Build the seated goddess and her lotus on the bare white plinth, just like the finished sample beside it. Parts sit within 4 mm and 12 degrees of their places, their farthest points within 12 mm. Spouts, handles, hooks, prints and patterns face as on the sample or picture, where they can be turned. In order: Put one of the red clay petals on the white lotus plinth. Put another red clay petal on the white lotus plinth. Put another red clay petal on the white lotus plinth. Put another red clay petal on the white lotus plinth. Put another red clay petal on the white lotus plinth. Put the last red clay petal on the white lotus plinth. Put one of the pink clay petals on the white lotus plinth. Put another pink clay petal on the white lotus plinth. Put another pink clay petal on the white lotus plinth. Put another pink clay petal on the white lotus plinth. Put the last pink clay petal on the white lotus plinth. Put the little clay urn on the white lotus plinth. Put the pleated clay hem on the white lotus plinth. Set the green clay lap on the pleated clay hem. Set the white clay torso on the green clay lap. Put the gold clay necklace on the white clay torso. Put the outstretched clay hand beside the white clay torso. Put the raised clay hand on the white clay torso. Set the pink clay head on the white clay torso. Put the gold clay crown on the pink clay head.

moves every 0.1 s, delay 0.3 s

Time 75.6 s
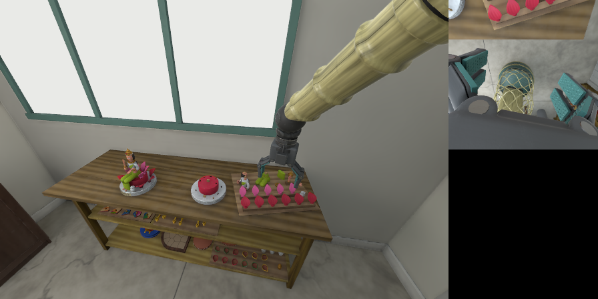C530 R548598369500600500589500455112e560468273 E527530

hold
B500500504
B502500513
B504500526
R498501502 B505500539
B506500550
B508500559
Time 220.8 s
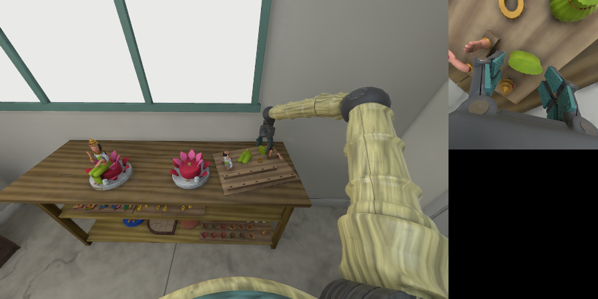C538 R564661470500600500435500576066e604551369 E481538

hold
hold
R497489498500501500500
R493477496500504500500
R482467489500510500500
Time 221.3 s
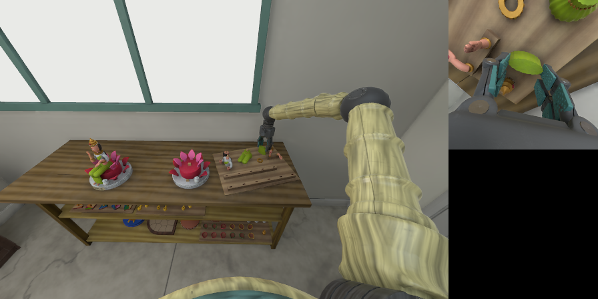C538 R564661470500600500435500576055e604551369 E481538

R470465480500516500500
R460466474500522499500e494467492
R454469471499526499500
R451477468499528500500
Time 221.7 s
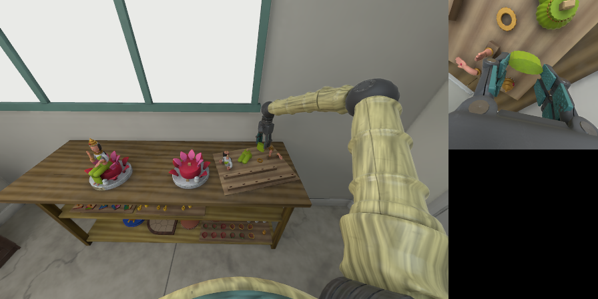C538 R559651467499600500444499583055e605545367 E481538

R448483467500529500500
R447486466500530500500e474470496
R446487466499530500500
R447489465499530500500
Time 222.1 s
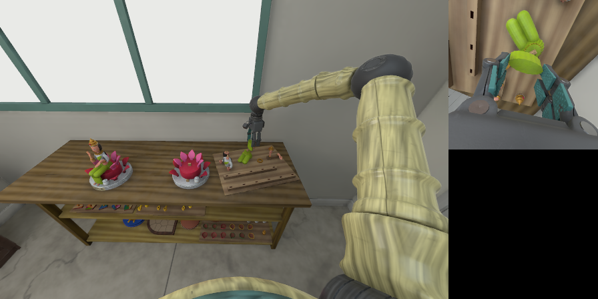C538 R540640454500600501480499598055e600530364 E481538

R447488466500530500500
R448488466500530500500e462471493
R447487466500530501500
R448488466500530501500
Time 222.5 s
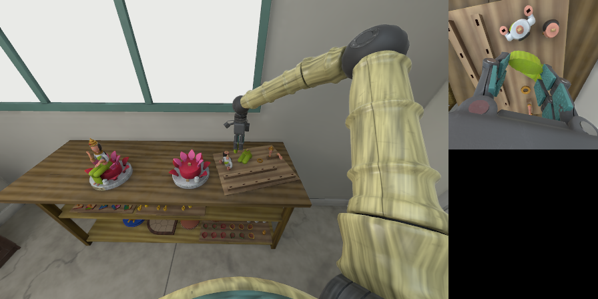C538 R514635437501600501531499595055e582512361 E481538

R447489467499530500500
R447490467499530500500e450477486
R447491466500530500500e449478484
R448495466500530500500e446481483
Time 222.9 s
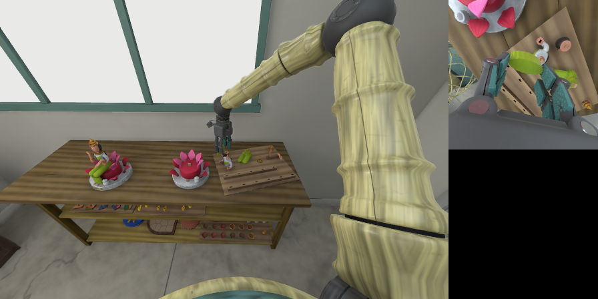C538 R494630424500600501565499576055e567503358 E481538

R448501466500530500500e443485482
R449513467500529500500e442493485
R453523470500527501500
R461529475500523501500
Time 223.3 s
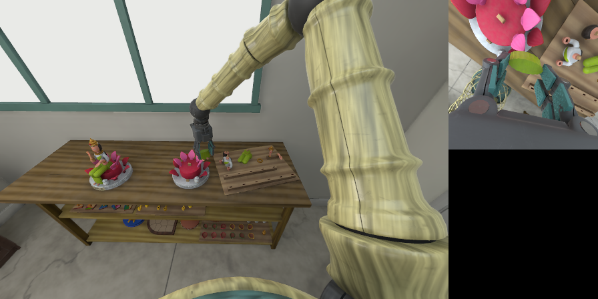C538 R471628409501600500592499539055e543493351 E481538

R470530480500518500500
R482528488500510500500
R491525494500505501500
R498519498
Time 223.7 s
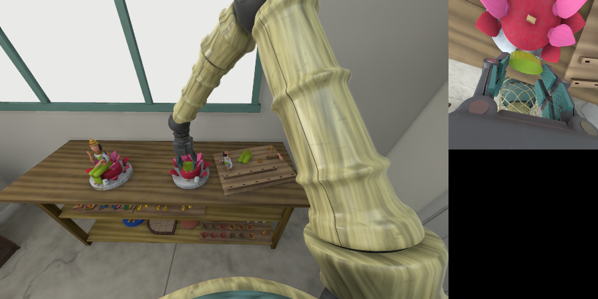C538 R451640396501600500600499499055e514493344 E481538

R500515499
R500511499
R500507500
R500503500
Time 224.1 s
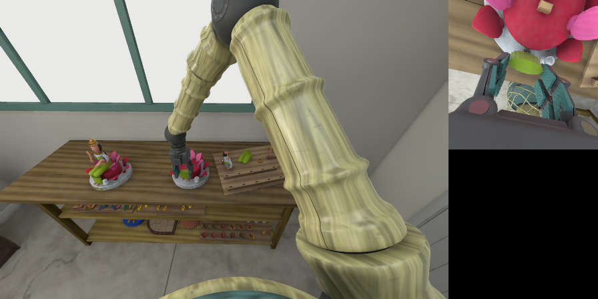C538 R449649394500600500600500494055e508498347 E481538

R500501500
R500500500
hold
hold
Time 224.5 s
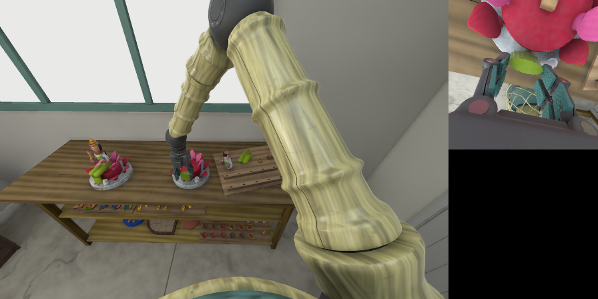C538 R449651394500600500600500494055e507500347 E481538

R501501501501500500500
R501503503502500500500
R501504503502500500500
R501505502
R501505501501500500500
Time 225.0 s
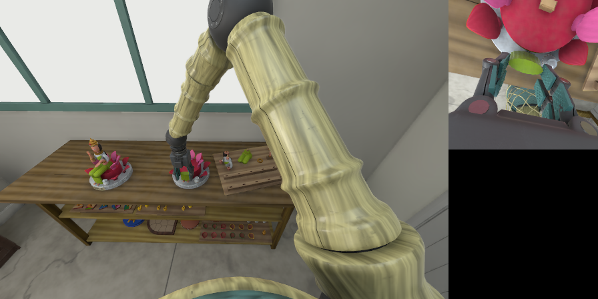C538 R449652395500600501600500494055e506500347 E481538

R500505500
R500505500
R500505500
R500505500
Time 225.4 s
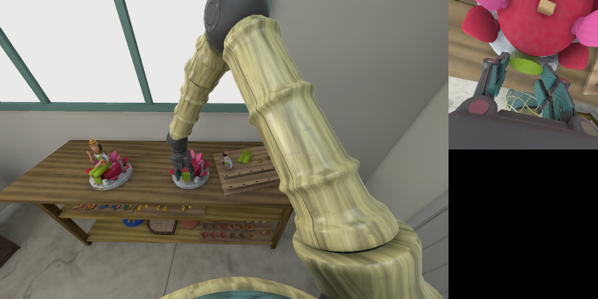C538 R449654396500600503600500494055e505501347 E481538

R500505500
R500505500
R500505500
R500500500
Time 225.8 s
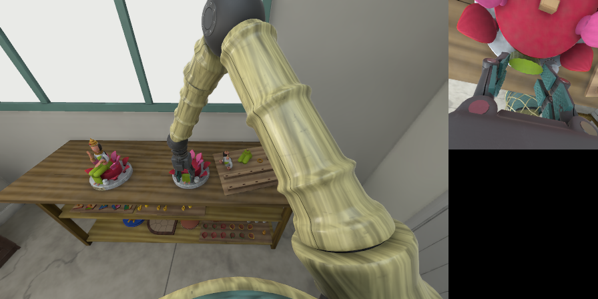C538 R449657396500600503600500494055e504502348 E481538

hold
hold
hold
hold
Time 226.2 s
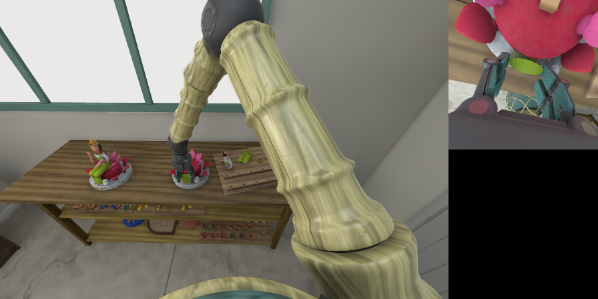C538 R449657396500600503600501494055e504503348 E481538

hold
R500500499500500500510
R500500499500500500507
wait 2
R500497500
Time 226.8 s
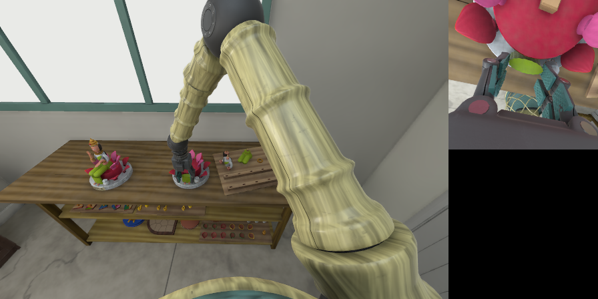C538 R449657396500600503600501494055e504503348 E481538

R501487501
R504475503500499500487
R514464510500495500500
R526460518499490500500
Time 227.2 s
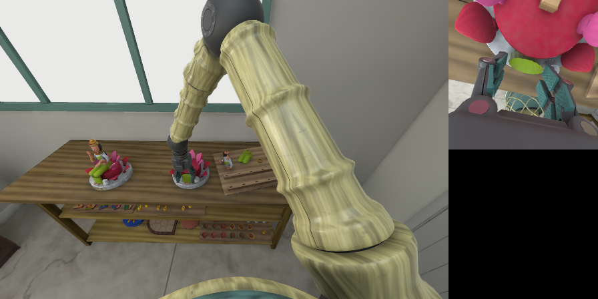C538 R449656396500600503600500494062e505501347 E481538

R537465527499486500500
R546474534499484500500e559496514
R550487537499482500500e559506519
R552497538500481500500e555513520
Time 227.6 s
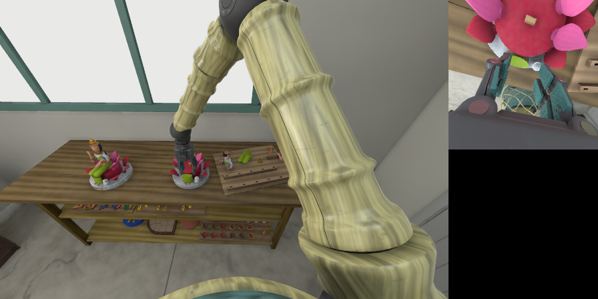C538 R456643400500600503600500502049e515495346 E481538

R552504538500481499500e551518520
R552507538500481499500
R552509538500481499500
R553511538500481499500
